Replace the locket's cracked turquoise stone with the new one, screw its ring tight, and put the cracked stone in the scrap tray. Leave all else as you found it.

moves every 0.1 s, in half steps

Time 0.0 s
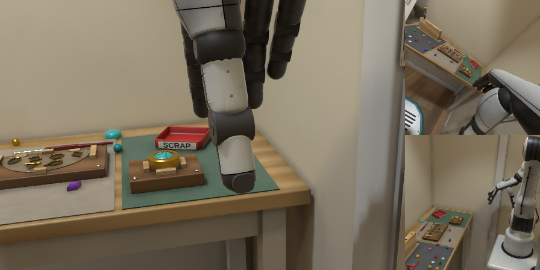C518 R502529342500600500490500599136t521485675i530648677m506649678r482650673l460647646e417422295

hold
Ri499500500m500497500
Ri497500500m500473498r500485502l500497502
Ri494500500m501438479r501441491l502469509
Ri493500499m502424446r502417458l509424494
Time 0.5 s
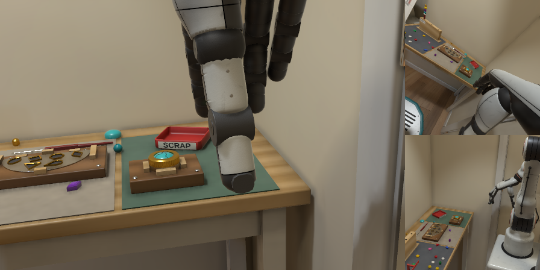C518 R502529342500600500490500599126t521485675i527648677m506616673r482625674l461638650e417422295

Rm503446440r503431425l510414454
Rm502478458r502469435l506446436
Rl501487452
Rm500498491r501500492l499502479
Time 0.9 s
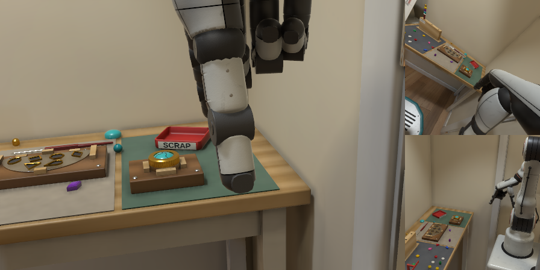C518 R502529342500600500490500599097t521484675i522643678m509562612r485557597l469554593e417422295

Ri500501500m500500493r501500497l501502491
R495498515500506500500t500506501i500496500m500500495
R489498537500516500500t500511501i500490500l501500498
R481498561500522500500t500513501i500488500
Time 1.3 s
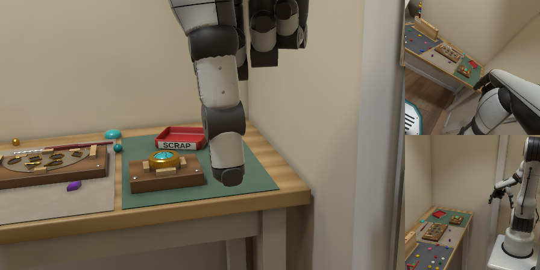C518 R501529345499600500495500600088t522491676i522638678m509562606r486557594l470556585e415422294

R477496582500524498500t500513500i500489499
R473494591502524498500t500512500i500488500
R471494593504524497500t500512500i500488500
R472494595504524497500t500513500i500487499
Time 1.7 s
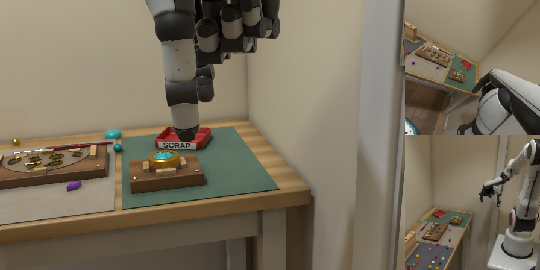C518 R496528364499600498513502599064t522507677i522622678m509562606r486557594l470555585e412423288

R472494595504524497500t500512500i500488493
R472492595506524499500t500510499i500488486
R474492595506524499500t500509494i501489481
R475494591506524499500t500510486i500496491
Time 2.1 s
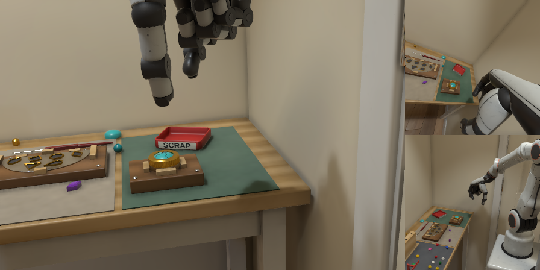C518 R490527384499600498531502595040t522521675i522604663m509562606r486557594l470555585e417423285

R476496584504522497500t501509483i501497493
R477494580504520497500t500503491
R477494578504520499500t501504491
R478494574504520499500t500503499i500498500m500500499r500500499l501500499
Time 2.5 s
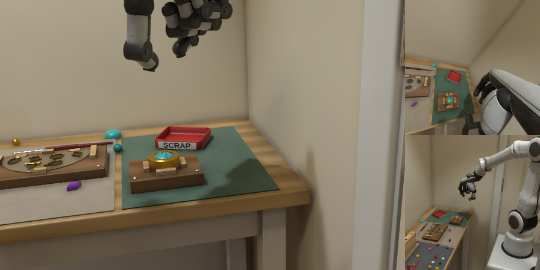C518 R485527402499600498546502589030t523530659i523601656m509562606r486557594l470555585e425422289

R482496563504522499500t501502495i500501500m501500500r499500500l501500500
R484496554504522499500t499501502i500497499m500500499r500501499l500500499
R490496533504514497500t500500498i500501500m500500501r500500501l500500501
R496498513502506498500
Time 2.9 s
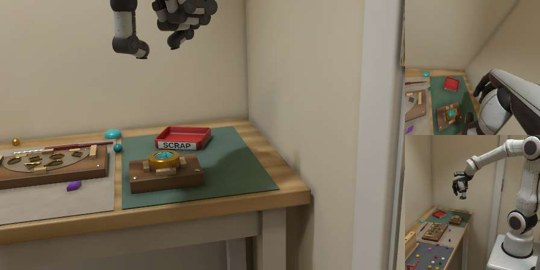C518 R482526413500600499558501581027t523532657i524599656m509562605r486557593l470555584e429421295

Rr500500501
hold
hold
R500504498
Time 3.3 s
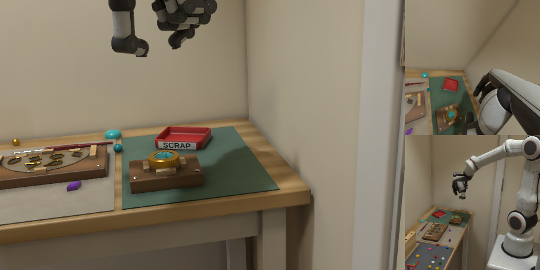C518 R482526413500600500559500581028t523532655i523601657m509562606r486557594l470555585e429421296

R500516498e500516498
R500530500e500534498
R500542500e500544500
R500548500e500542502
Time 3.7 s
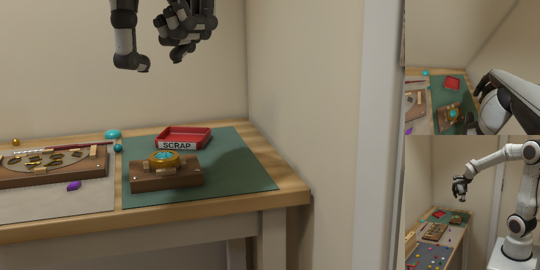C518 R482532413500600500559500581028t523532655i523601657m509562606r486557594l470555585e429427296

R500550498e500542502
R500548498e500542502
R500540500e500540500
R500540500e500540500
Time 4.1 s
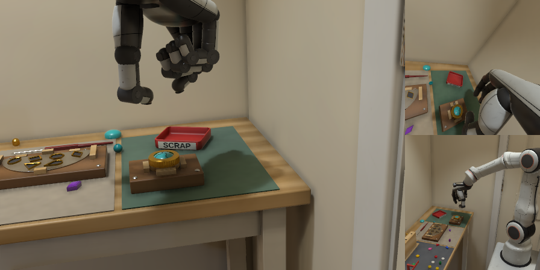C518 R482543413500600500559500581028t523532655i523601657m509562606r486557594l470555585e429436296

R500538500e500540498
R500538500e500542498
R500540500e500542498
R500538498e500542498
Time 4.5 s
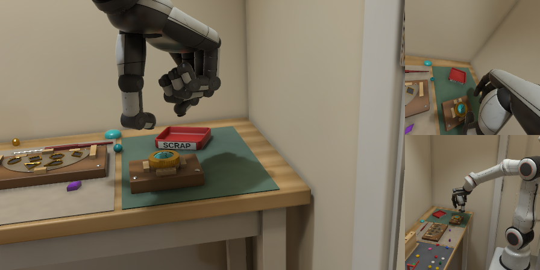C518 R482552413500600500559500581028t523532655i523601657m509562606r486557594l470555585e429445296

R500540498e500542498
R500536500e499542496
R500526500e497538494
Re497522494
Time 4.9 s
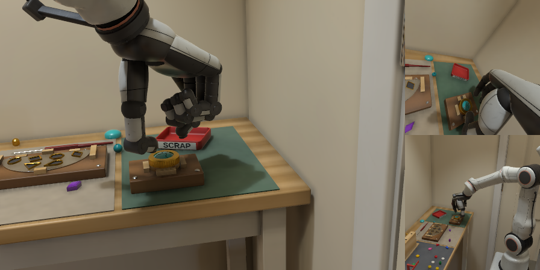C518 R482560413500600500559500581028t523532655i523601657m509562606r486557594l470555585e429454296

hold
hold
hold
hold
hold
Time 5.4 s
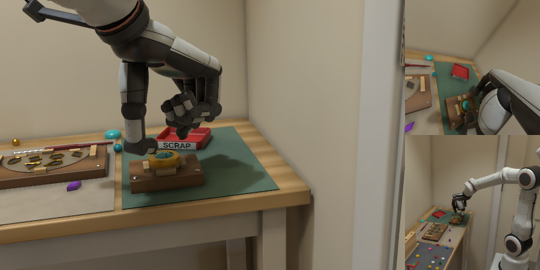C518 R482560413500600500559500581028t523532655i523601657m509562606r486557594l470555585e429455295

R497502496
R495504495502500500500
R493504495
R493504495
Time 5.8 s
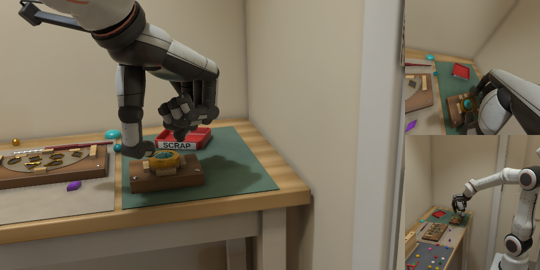C518 R481560412500600501559499581028t523532655i523601657m509562606r486557594l470555585e428455294

R495504495
R495506493
R493506495
R495506497
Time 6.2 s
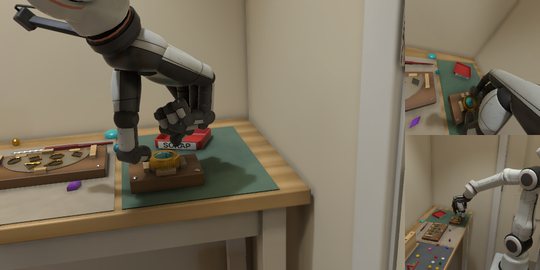C518 R480562412500600501559499581028t523532655i523601657m509562606r486557594l470555585e428455294

R497506496
R500508498
R500508498
R500508498
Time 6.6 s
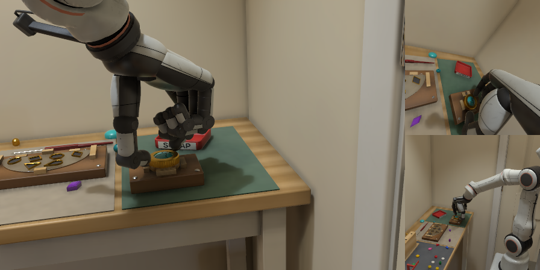C518 R479563411500600500559500581028t523532655i523601656m509562606r486557594l470555585e428455294

R500506500
R500500500t500500499
hold
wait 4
R500498500
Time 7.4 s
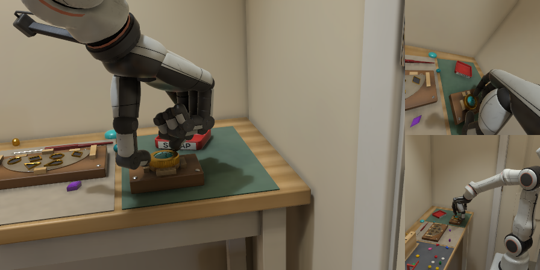C518 R479563411500600501559499581028t523532654i523601656m509562606r486557594l470555585e428455294

R500494500
R500490502
R503492506
R506496509
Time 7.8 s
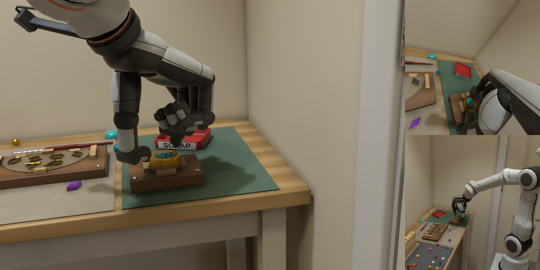C518 R480562412500600500559500581028t523532654i523601657m509562606r486557594l470555585e428455294

R506502511
R504504509
R501510504
R500512500
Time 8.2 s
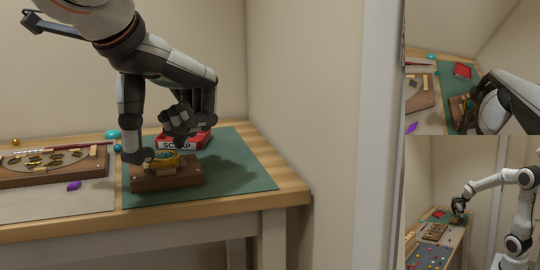C518 R480564414500600500559500581028t523532654i523601657m509562606r486557594l470555585e429455297

R500512498
R502506500
R500502500
hold
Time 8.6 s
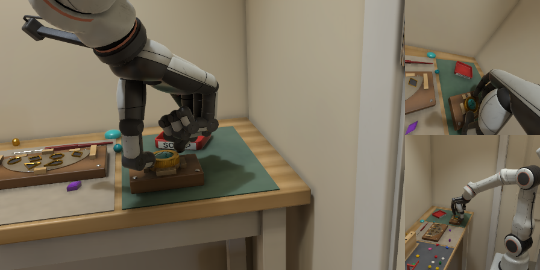C518 R480565414500600500559500581028t523532654i523601657m509562606r486557594l470555585e430455297

hold
Rt501505500i500497500
Rt501507500i500495500
Ri501495500
Rt500499500i501495500
